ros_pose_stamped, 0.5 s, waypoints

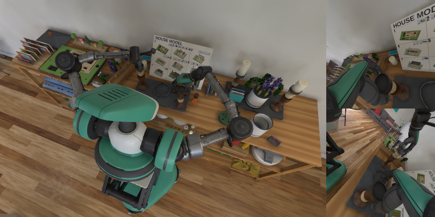R 473 -130 972, 1 -1 -100, 1 100 -1, 63, tips 15 8 125, 24 86 125, 6 86 126, -10 41 64, -22 39 59. L 521 176 1021, 1 -1 -100, -77 -64 0, 64, tips 14 -7 124, 24 -86 125, 6 -86 125, -10 -40 64, -22 -40 58. Base. Camera -128 -265 1815, 45 20 -87, 37 -93 -2
right_pose: {position: {x: 0.4733, y: -0.1302, z: 0.9718}, orientation: {x: 0.006, y: 1.000, z: -0.003, w: 0.003}}
right_gripper: {position: 0.0635}
right_thumb: {thumb_x: 0.0150, thumb_y: 0.0075, thumb_z: 0.1247}
right_index: {index_x: 0.0243, index_y: 0.0858, index_z: 0.1253}
right_middle: {middle_x: 0.0061, middle_y: 0.0862, middle_z: 0.1256}
right_ring: {ring_x: -0.0095, ring_y: 0.0407, ring_z: 0.0643}
right_little: {little_x: -0.0215, little_y: 0.0393, little_z: 0.0590}
left_pose: {position: {x: 0.5213, y: 0.1759, z: 1.0209}, orientation: {x: 0.904, y: -0.426, z: 0.006, w: 0.002}}
left_gripper: {position: 0.0642}
left_thumb: {thumb_x: 0.0144, thumb_y: -0.0068, thumb_z: 0.1242}
left_index: {index_x: 0.0238, index_y: -0.0862, index_z: 0.1252}
left_middle: {middle_x: 0.0058, middle_y: -0.0859, middle_z: 0.1254}
left_ring: {ring_x: -0.0100, ring_y: -0.0405, ring_z: 0.0642}
left_little: {little_x: -0.0216, little_y: -0.0397, little_z: 0.0581}
base: {forward: 0.0000, left: 0.0000, turn_left: 0.000}

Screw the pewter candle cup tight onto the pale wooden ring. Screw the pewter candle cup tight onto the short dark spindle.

right_pose: {position: {x: 0.4727, y: -0.1294, z: 0.9710}, orientation: {x: -0.082, y: 0.997, z: -0.001, w: 0.004}}
right_gripper: {position: 0.0637}
right_thumb: {thumb_x: 0.0149, thumb_y: 0.0078, thumb_z: 0.1247}
right_index: {index_x: 0.0243, index_y: 0.0860, index_z: 0.1253}
right_middle: {middle_x: 0.0061, middle_y: 0.0858, middle_z: 0.1256}
right_ring: {ring_x: -0.0095, ring_y: 0.0397, ring_z: 0.0663}
right_little: {little_x: -0.0213, little_y: 0.0393, little_z: 0.0592}
left_pose: {position: {x: 0.5214, y: 0.1768, z: 1.0212}, orientation: {x: 0.939, y: -0.345, z: 0.000, w: 0.000}}
left_gripper: {position: 0.0635}
left_thumb: {thumb_x: 0.0145, thumb_y: -0.0077, thumb_z: 0.1243}
left_index: {index_x: 0.0246, index_y: -0.0852, index_z: 0.1252}
left_middle: {middle_x: 0.0058, middle_y: -0.0847, middle_z: 0.1254}
left_ring: {ring_x: -0.0101, ring_y: -0.0405, ring_z: 0.0659}
left_little: {little_x: -0.0216, little_y: -0.0396, little_z: 0.0595}
